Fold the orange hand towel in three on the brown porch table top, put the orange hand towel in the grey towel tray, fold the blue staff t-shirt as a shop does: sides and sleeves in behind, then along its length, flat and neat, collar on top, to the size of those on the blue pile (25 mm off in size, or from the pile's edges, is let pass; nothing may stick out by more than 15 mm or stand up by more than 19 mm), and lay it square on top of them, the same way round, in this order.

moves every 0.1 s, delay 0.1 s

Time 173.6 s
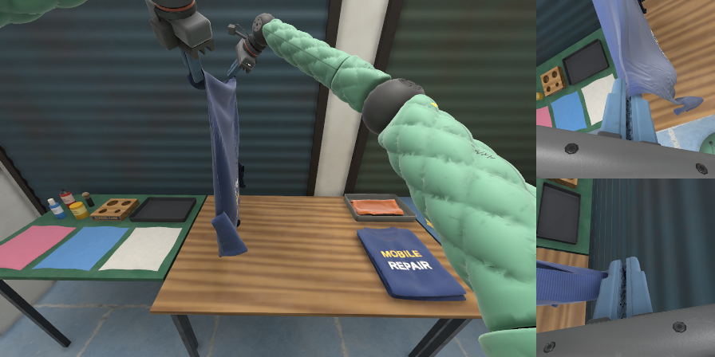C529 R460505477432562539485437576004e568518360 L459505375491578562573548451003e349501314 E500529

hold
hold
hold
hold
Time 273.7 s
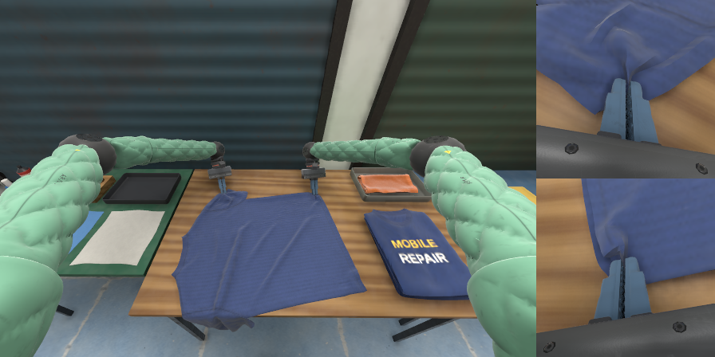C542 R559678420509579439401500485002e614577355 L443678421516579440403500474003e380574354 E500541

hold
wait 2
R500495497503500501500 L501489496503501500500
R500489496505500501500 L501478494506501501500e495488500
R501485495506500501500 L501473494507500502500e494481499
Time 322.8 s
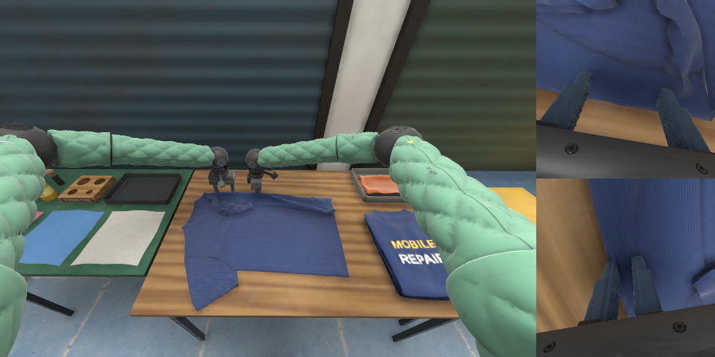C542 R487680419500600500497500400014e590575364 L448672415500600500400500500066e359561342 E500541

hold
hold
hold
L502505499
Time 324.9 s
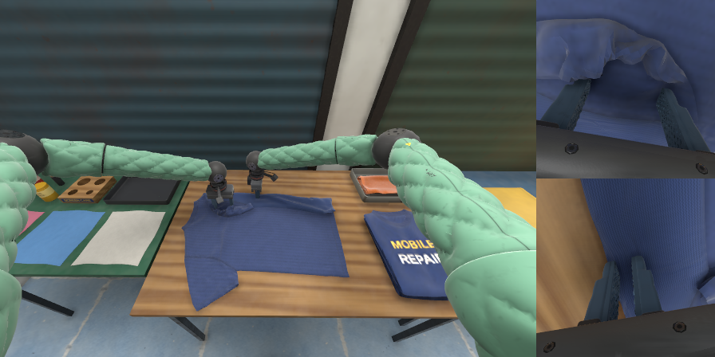C542 R487681420500600500497500400014e590575364 L447680398500600501400500500066e352564338 E500541

L500498480e499501499
L500499481
L500499481
L499499481
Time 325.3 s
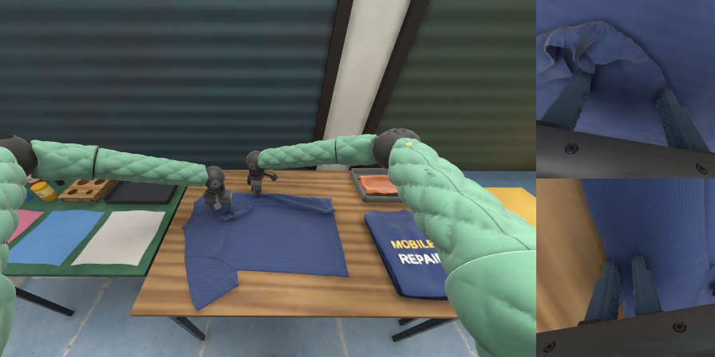C542 R487680420500600500497500400014e590575364 L447679391500600501400500500066e350563336 E500541

L499498480
L498498479
L497499480
L498499480e498500498
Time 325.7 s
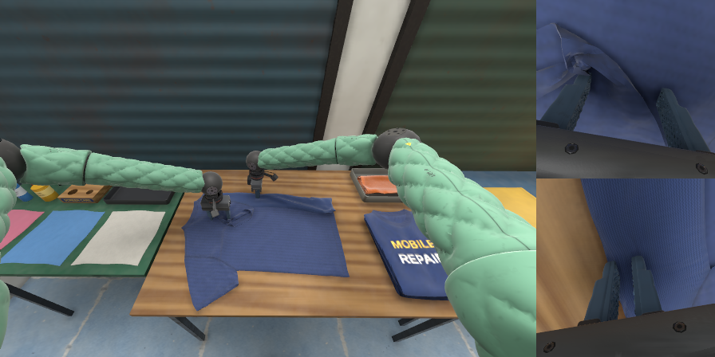C542 R487680420500600500497500400014e590575364 L446679382500600501400500500066e346563332 E500541

L498498479
L498498480
L497499479
L497499479
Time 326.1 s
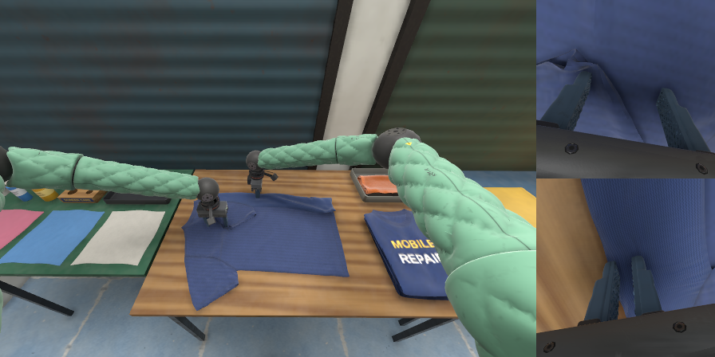C542 R487680420500600500497500400014e590575364 L444679373500600501400500500066e342563328 E500541

L498498479
L498498480
L498499479e498501497
L497497479
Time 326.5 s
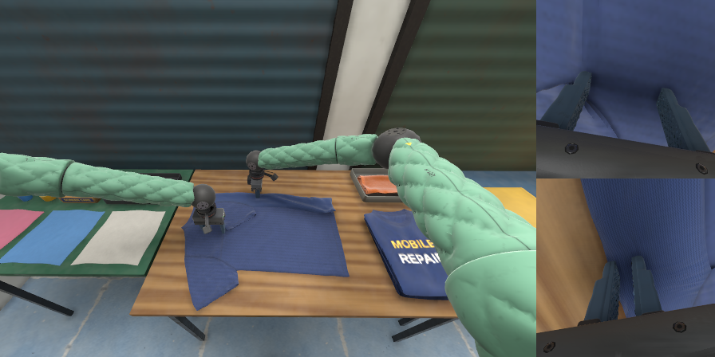C542 R487680420500600500497500400014e590575364 L443679365500600501400500500066e339563326 E500541

L492484481
L485472482500501501500
L478471491500506501500
L472476499500511500500e481485477
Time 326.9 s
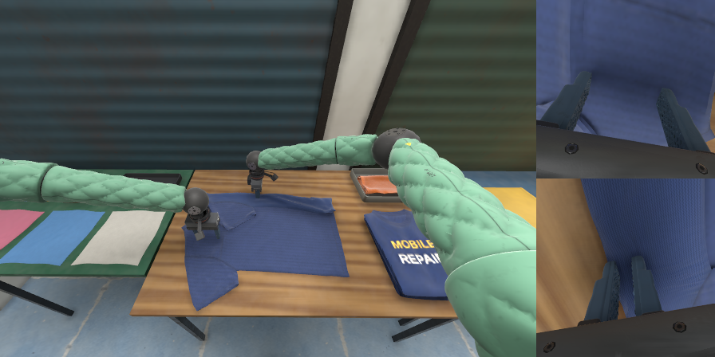C542 R487680420500600500497500400014e590575364 L439673357500600501400500501066e333560319 E500541

L469478504500513500500e483485475
Re492505501 L469478504499514500500e484488474
L469477503499514501500e484491474
L469477503500513501500e486491475
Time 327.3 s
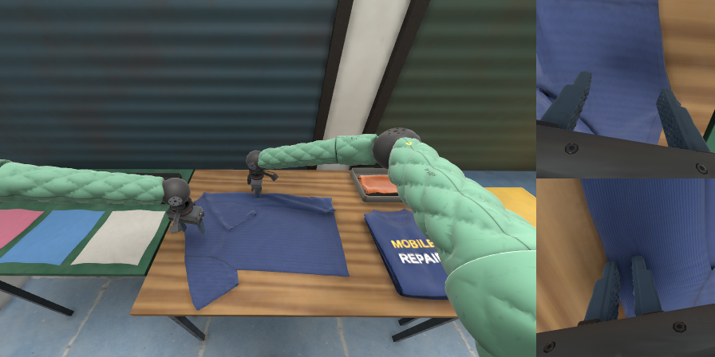C542 R487680420500600500497500400014e590575364 L426663358501600501402500520066e324554306 E500541

L470479503500513500500e487493475
R501501499 L470478504500513500500
L470479503500513501500
L472480503500513501500
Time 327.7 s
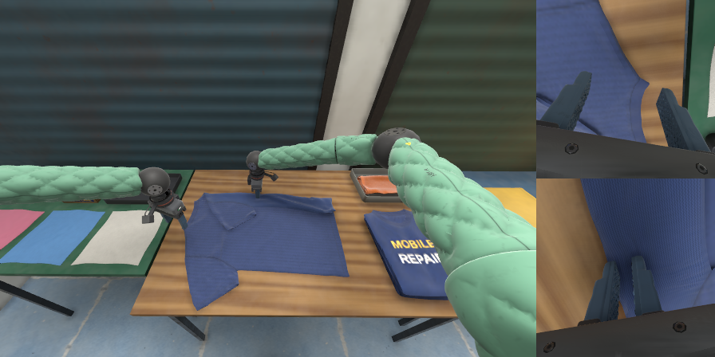C542 R487680420500600500497500400014e590575365 L410653360501600500409500542066e315550288 E500541

L483487501500508501500
hold
L501498500
hold
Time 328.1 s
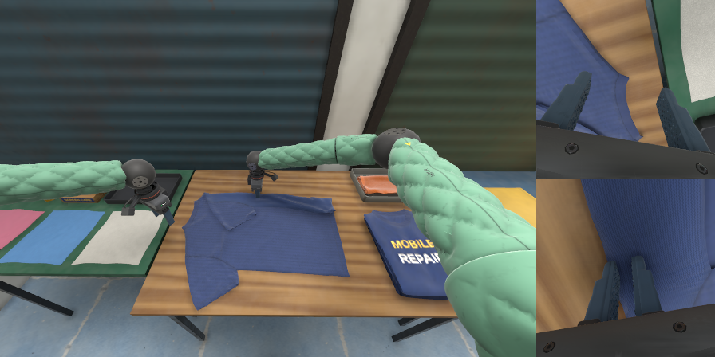C542 R487680421500600500497500400014e591575365 L404649361500600500414500550066e314550284 E500541

R501499499
R502491499
R503482498
R504477498
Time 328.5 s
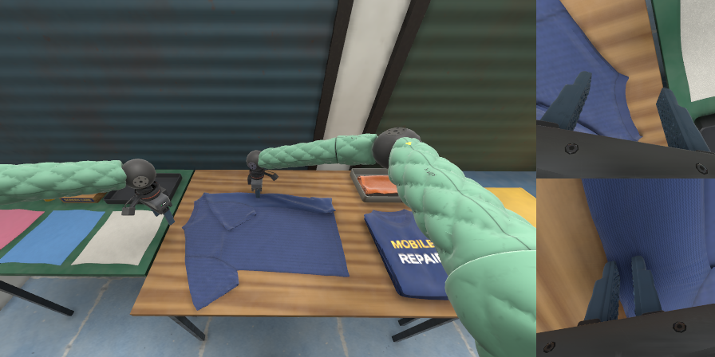C542 R488678420500600500497500400014e592573364 L404649361500600500413500550066e314550284 E500541

R506476498500500500503e501489501
R516478491500500500503
R527482484
R533485481
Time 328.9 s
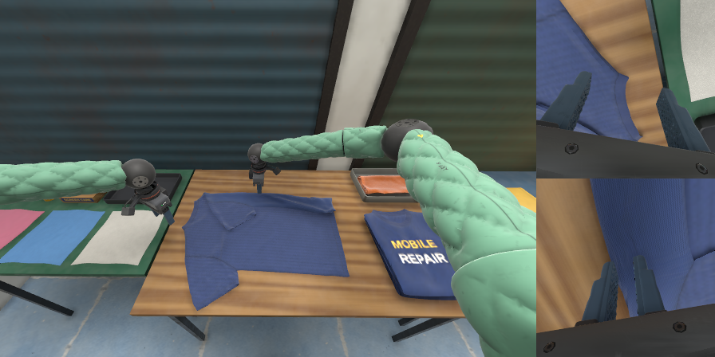C542 R491670418500600500497500400017e597568364 L404649361500600500413500550066e314550284 E500541

R534485481500500500504e528493491
R533484481e528491490
R532484481e526490490
R533485480
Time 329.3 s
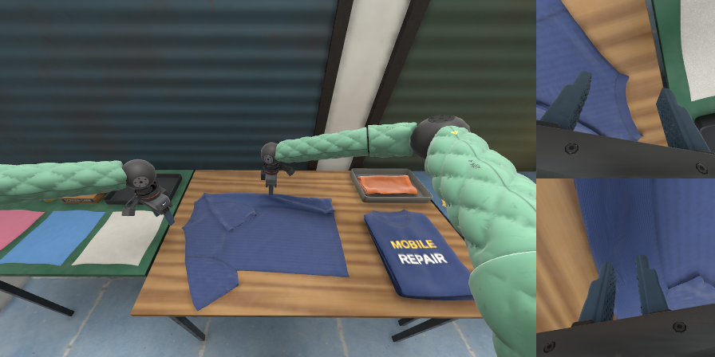C542 R507663410500600501497501400021e616562357 L404649361500600500413499550066e313550284 E500541

R533484480499500500504
R533484481
R534485481e528491485
R534485480
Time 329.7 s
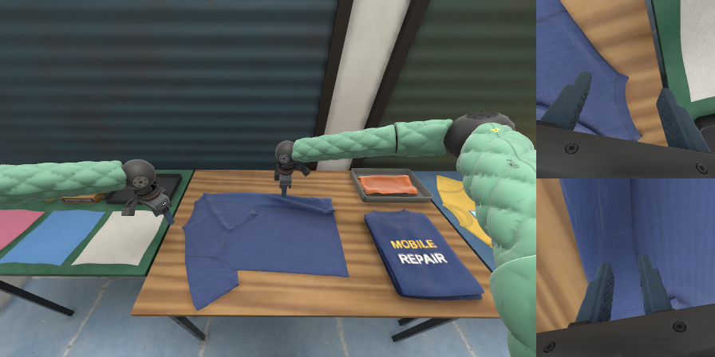C542 R519657402500600500497500400025e627558352 L404649361500600500413500550066e313550284 E500541

R533484480500500500505
R533484480
R532485482
R534489485e525494480
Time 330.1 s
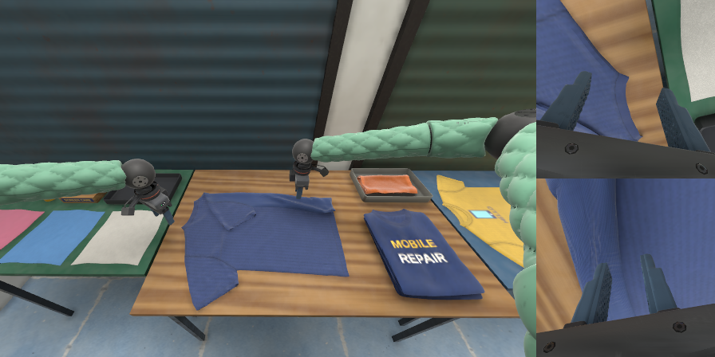C542 R533650394500600500497500400030e642553342 L403649361500600500413500550066e313550284 E500541

R537494487e524496480 Le503499507
R539495488e524498478
R538495488
R538496488
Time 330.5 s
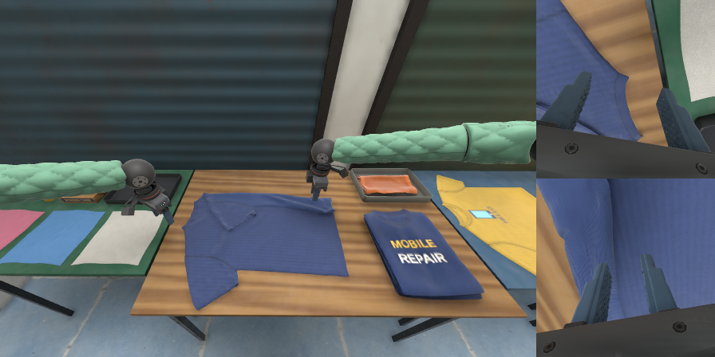C542 R549648388500600500497500400030e655551331 L403649362500600500413500550066e313550284 E500541

R537496488
R539495488
R538495488e520499474
R539495488e520498473 Le503499507
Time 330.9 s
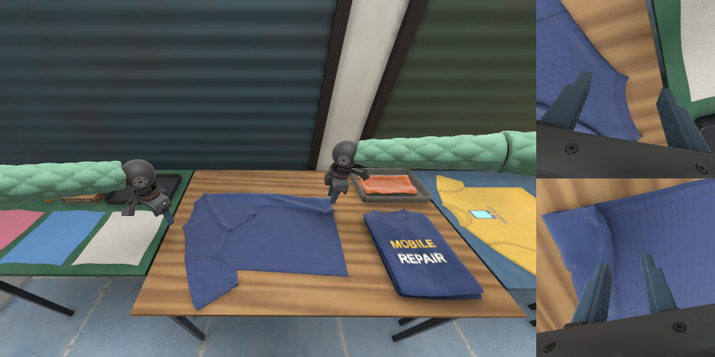C542 R565646384500600500497500400030e666552318 L403649362500600500413500550066e312550284 E500541

R538495488e518501473
R538495488e518501472
R535496489e515501475
R522496493e508501486
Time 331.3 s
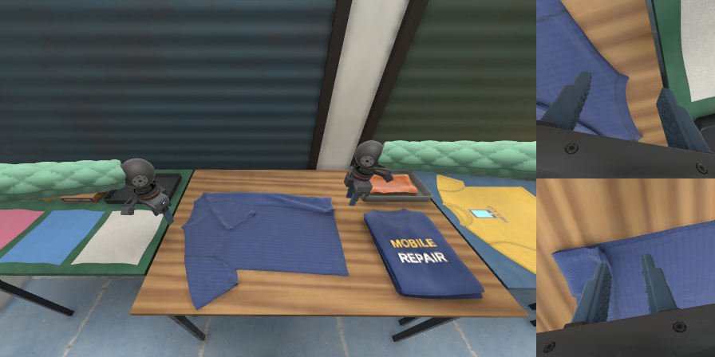C542 R582644379500600500497500400030e676550303 L403649362500600500413500550066e312550285 E500541

R507499497
hold
hold
B499500500
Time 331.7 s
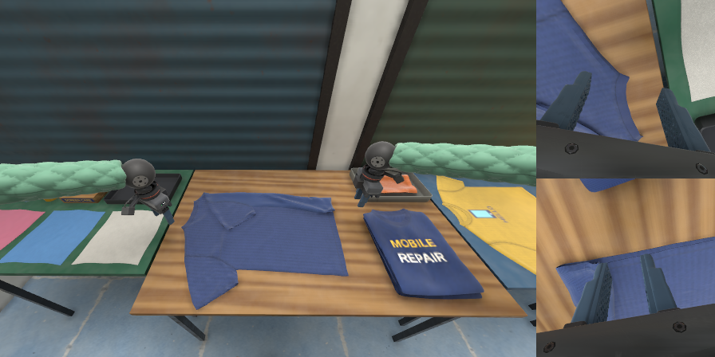C542 R587643377500600500497500400030e679551298 L403649362500600500413499550066e312550285 E500541

R500499498 B491499500
B476498501
B462498502
B457497502
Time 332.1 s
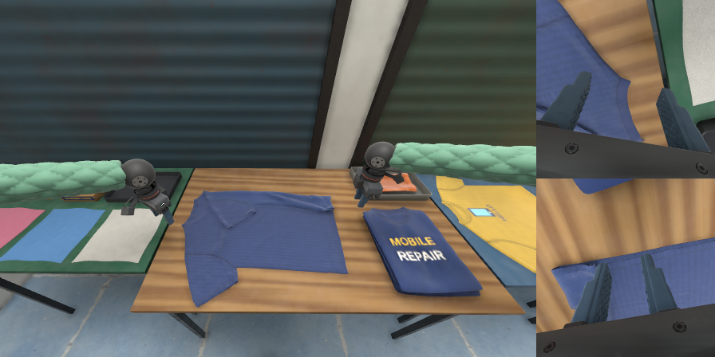C542 R587644375500600499497499400030e680550294 L403649360500600500413500550066e312549281 E500541

B461497501
B472498501
hold
hold
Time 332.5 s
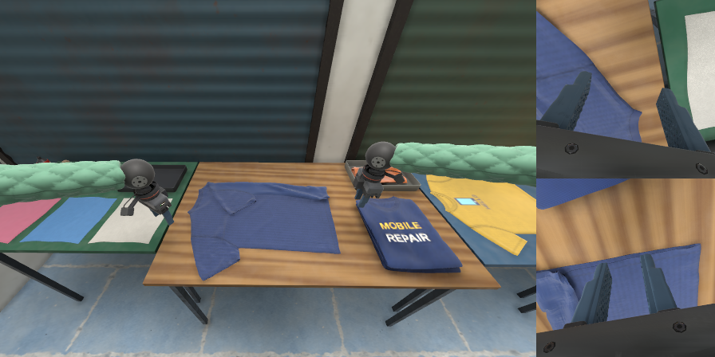C541 R587642379500600501497501400030e679551302 L403648363500600501413499550066e312550289 E500541

hold
hold
hold
hold
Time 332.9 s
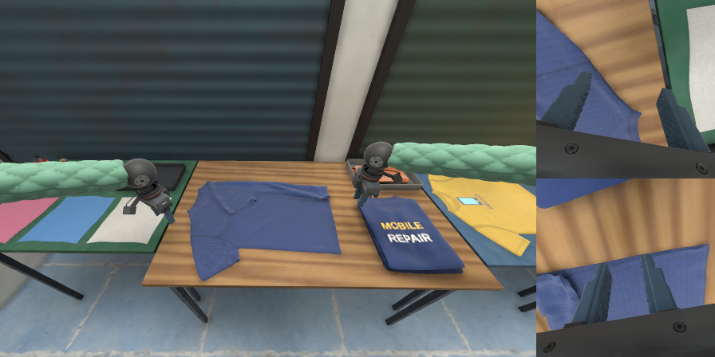C542 R587644376500600499497499400030e679550295 L403649361500600500413500550066e312549282 E500541

hold
hold
hold
hold
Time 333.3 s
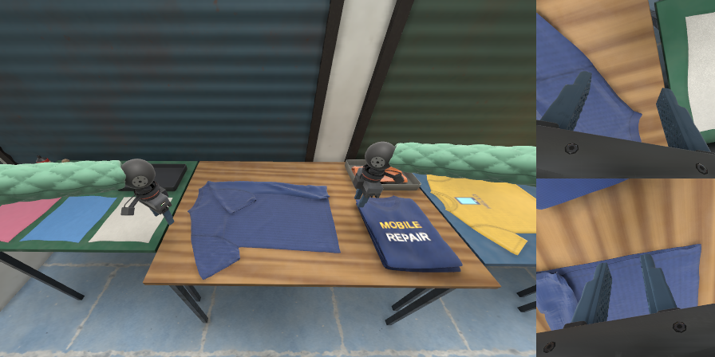C542 R587643378500600500497500400030e679551299 L403649363500600500413499550066e313550286 E500541

R495504492 L509503491500507500495
R490508484 L518506482500514500491
R489511482 L521507479500516500500e505508513
R489512483500501500500 L521508481500516500486e506507515
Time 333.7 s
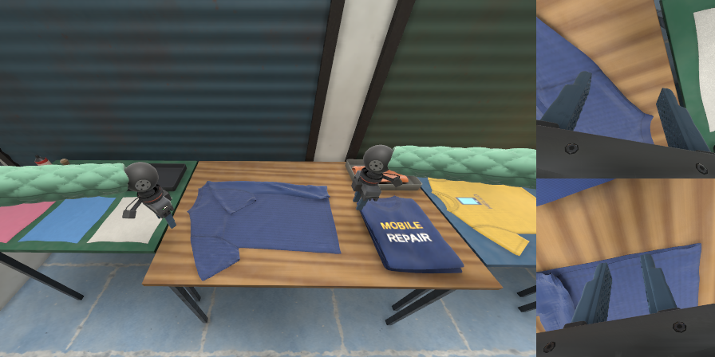C542 R585646374500600500496500400030e679552298 L407651358500600500419500559066e313550286 E500541

R489513485 L520509483500516500500e507504517
R489512486 L520509483500516500496e508502518
R489512485 L520509482500516500500e510501520
R489512484 L520508481500516500495e508502518
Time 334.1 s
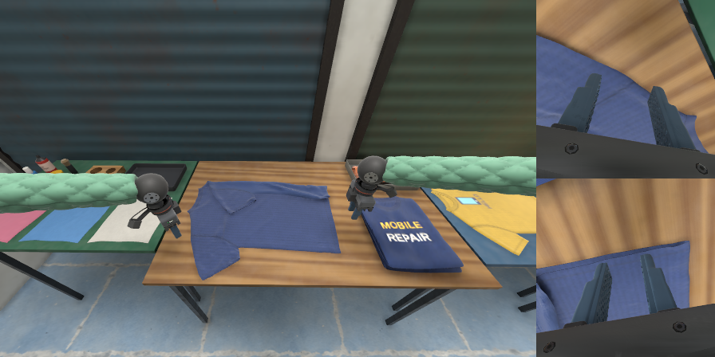C542 R580652368500600500496500400030e678554300 L416655351499600500436499577048e315552291 E500541

R488512483 L521508481500517499500e508511516
R489512484500501500500 L521509481500516499496e507516515
R489511484 L520509481500516500500
R489512484 L520509482500516500495
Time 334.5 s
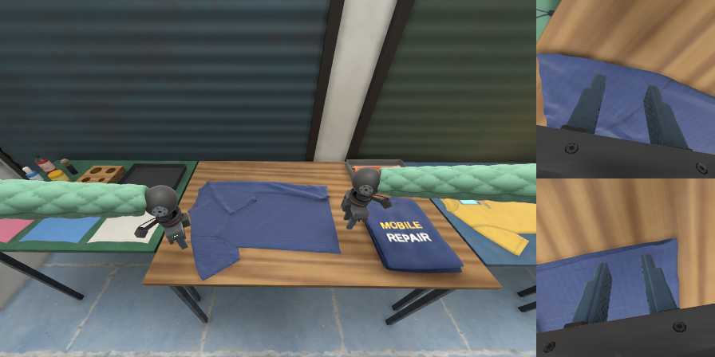C542 R575658361500600500495500400030e677556302 L425659343500600500457500590039e317556297 E500541

R489512485 L520509482500516500500
R488513484 L521510481500516500500
R487517483 L518515478500514500500
R487522483e489510516 L516521474500512500500
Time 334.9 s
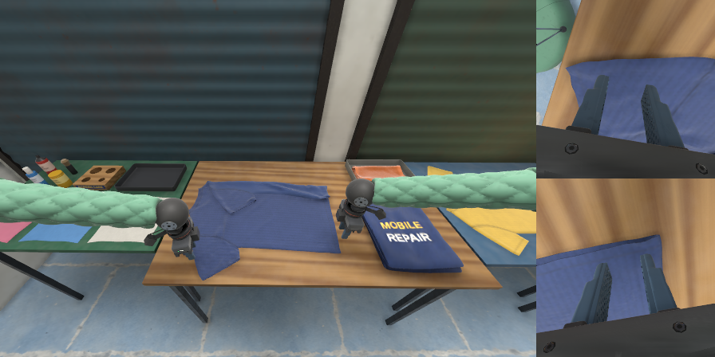C542 R570664354500600500495500400030e675560305 L434664335500600500481500598034e322559305 E500541

R486524482 L515524472500511500500
R487522483 L514522474500510500500e509527511
R491513489 L508513484500507500500e505522504
L502504494e501508501
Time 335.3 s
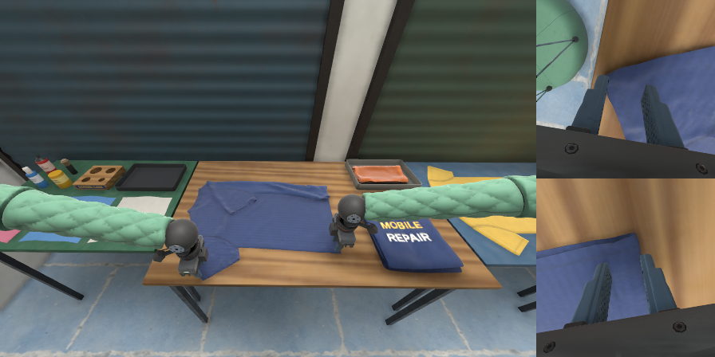C542 R564674347500600500495500400030e671565310 L440674324499600500499500600034e327568311 E500541

hold
R501499499
hold
hold
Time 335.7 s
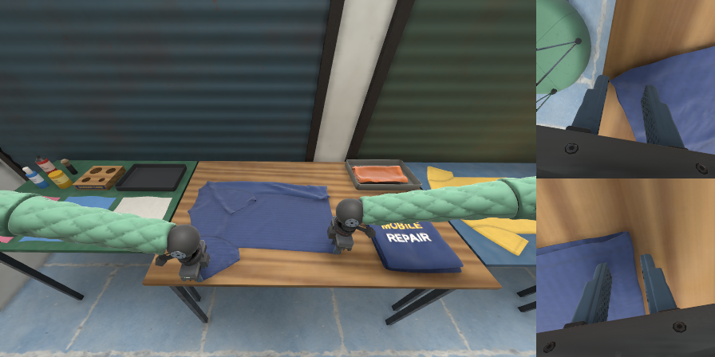C542 R563675347500600500495500400030e671566311 L441675323500600500501500600034e327570311 E500541

hold
R501499499 L499499499
hold
hold
hold
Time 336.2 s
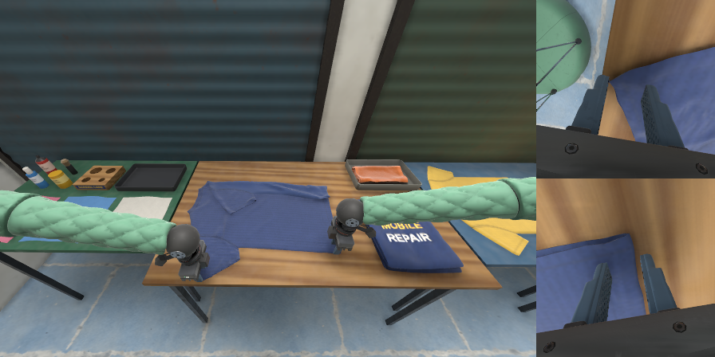C542 R564676347500600500495500400030e671566310 L441675323500600500501500600034e327570311 E500541

R502505501 L504505502
R503510502 L507511504
R502510501 L505510502
R501507500 L502506500
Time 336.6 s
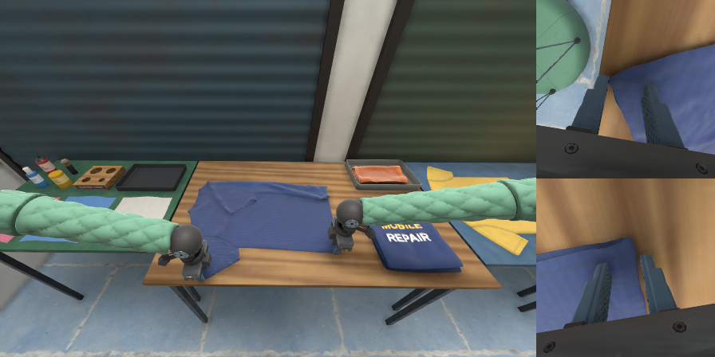C542 R564678347500600500495500400030e671567311 L442678324499600500501500600034e328572313 E500541

R500505499 L500505499
R499504499 L500505498
R499502499 L500503498
hold
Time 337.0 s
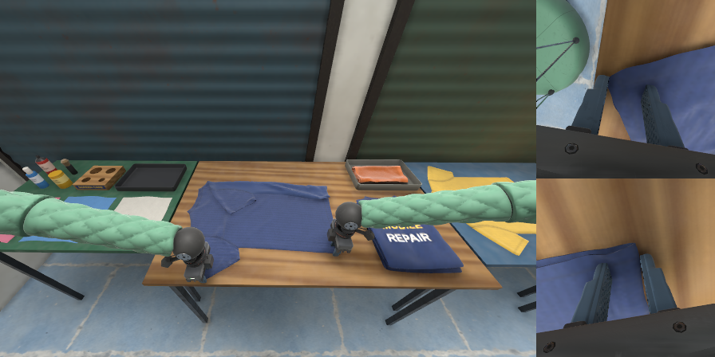C542 R564681347500600500495500400030e670568311 L443681324500600500501500600034e329574314 E500541

hold
R500502500500500500494 L500501501499500500493
R500501501500500500490 L500501502499500500490
R500501501 L500501502
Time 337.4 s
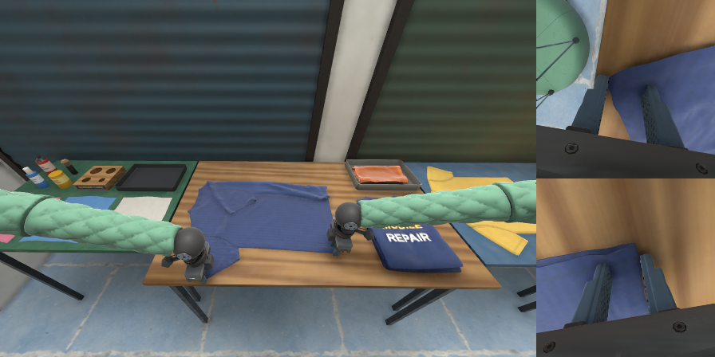C542 R564681348500600500495500400030e670568312 L443681325500600500501500600034e329574315 E500541

R500502501499500500495 L499501502500500500490
R500502502 L499501502
R500501501500500500496 L499501502500500500493
R500501502 L500501502
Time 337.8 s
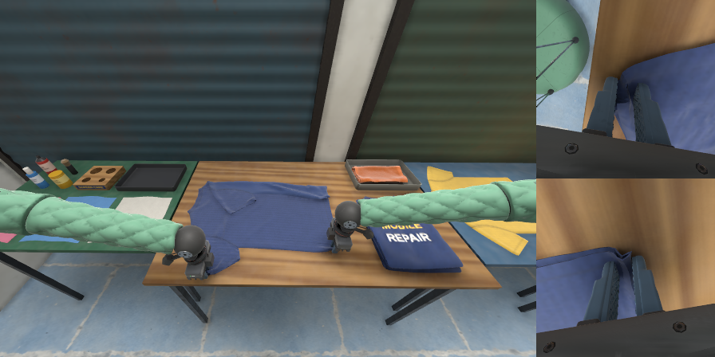C542 R564681349500600500495500400011e670568312 L443681326500600500501500600012e330573315 E500541

R500502501499500500497 L500501502500500500497
R500502502 L500501502
L499501502
R500502501
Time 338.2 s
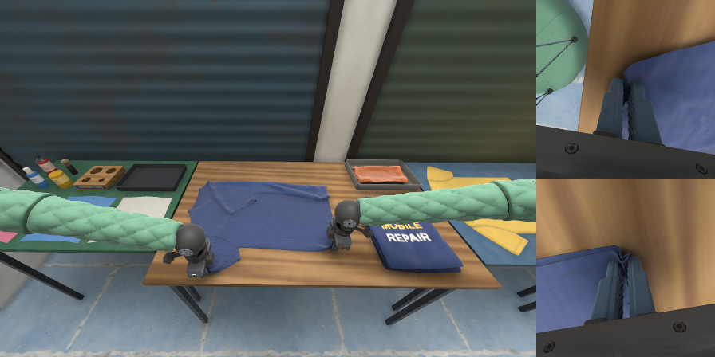C542 R564681350500600500495500400007e670568312 L443681327500600500501500600007e330573315 E500541

hold
R500502500500500500497 L500501500500500500497
hold
R500502499500500500503 L499501499500500500504
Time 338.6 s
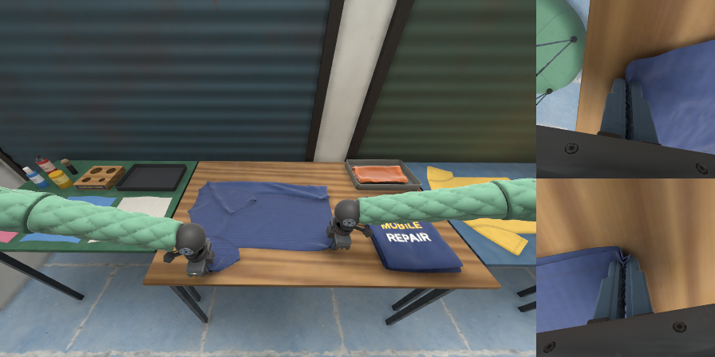C542 R564681351500600500495500400004e670568313 L443681328500600500501500600003e330573315 E500541

R500502499500500500495 L499501499500500500495
hold
hold
hold
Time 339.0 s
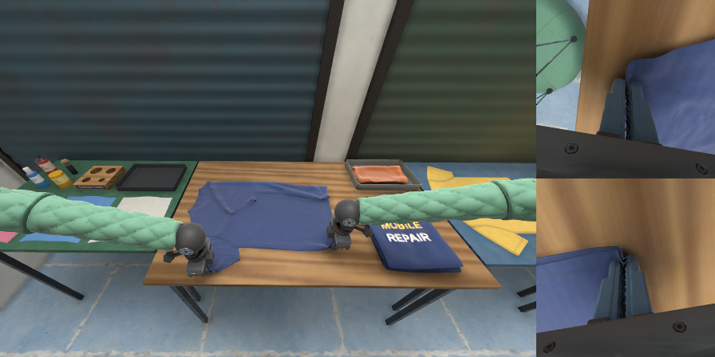C542 R564681351500600500495500400003e670568313 L443681328500600500501500600003e330573315 E500541

R500501499 L499500499
R500498500 L500493500
R500494501 L500485502
R500490501 L500481504e500488502
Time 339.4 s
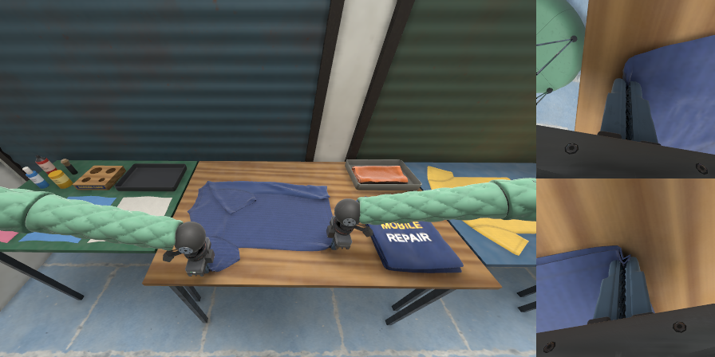C542 R565680351500600499495499400003e670568312 L443678328500600500501500600003e329571314 E500541

R500489501 L500480504e499486502
R501489502 L500480503
R501490502 L500482503
R500494500 L500489502
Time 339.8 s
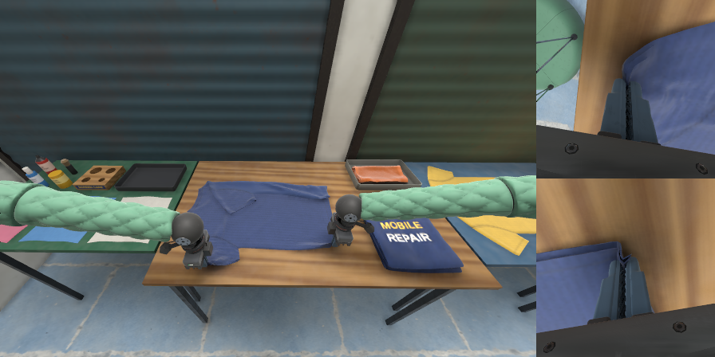C542 R565676352500600500495500400003e671566311 L443670330500600500501500600003e328566313 E500541

hold
R500499499 L500499499
hold
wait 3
L500499498
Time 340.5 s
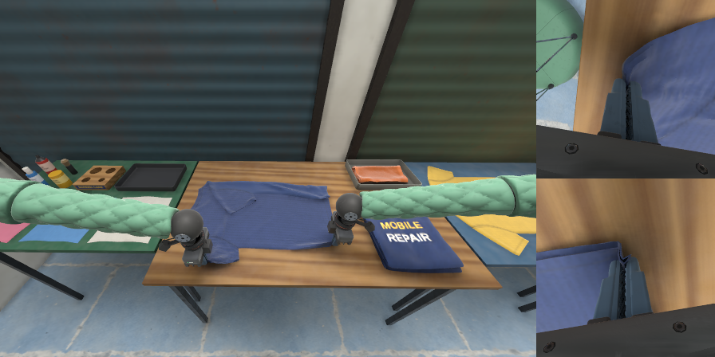C542 R565675352500600499495500400003e671566311 L443669330500600500501500600003e328566313 E500541

hold
hold
R499499498
hold
R500498500499500500500 L500495502499500500500
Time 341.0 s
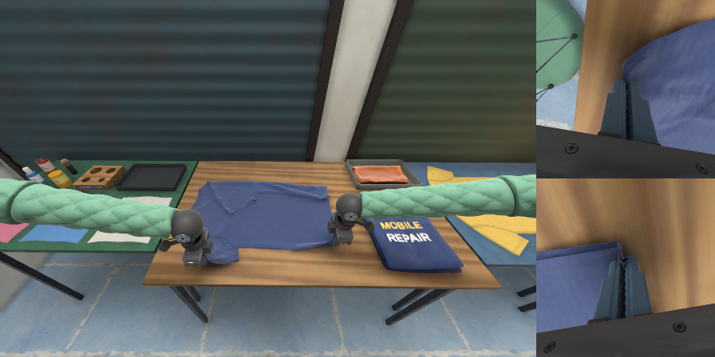C542 R565675352500600499495499400003e671566311 L443669330500600500501500600003e328566313 E500541

R500496503497500500500 L501486507497500500500
R500495504495501500500 L501480511495500500500
R500495505495501500500e492495511 L501478513495501500500
R500494505495500500500 L501478514495501500500
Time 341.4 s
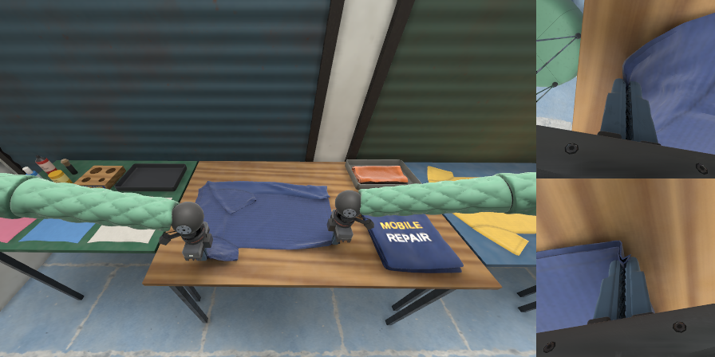C542 R565674353500600495494495400003e670565312 L443664333500600496501504600003e328563314 E500541

R500493505495500500500 L501479515495501500500
R500492505495500500500 L501479516495500500500
R500492505495500500500e495500507 L501479516495500500500e507487510
R500492506495500500500e492499510 L501480518495501500500
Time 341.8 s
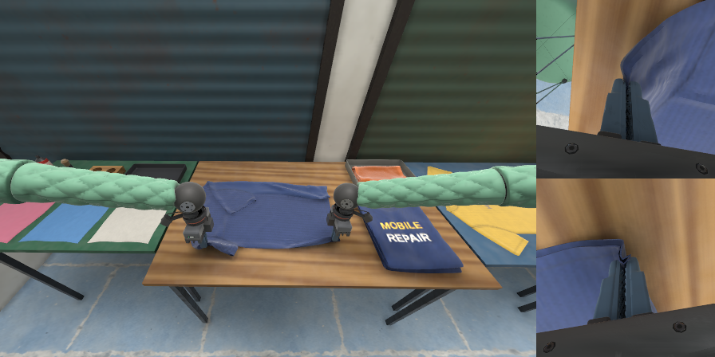C542 R565672355500599488494488401003e668563315 L444655340500599488502512599003e329558316 E500541

R500493507495500500500e492497511 L502483519495501500500
R501494508495500500500e493497510 L501484520495500500500
R501493508495500500500e492499510 L501483522495500500500
R500494507495500500500e492501510 L502485522495501500500
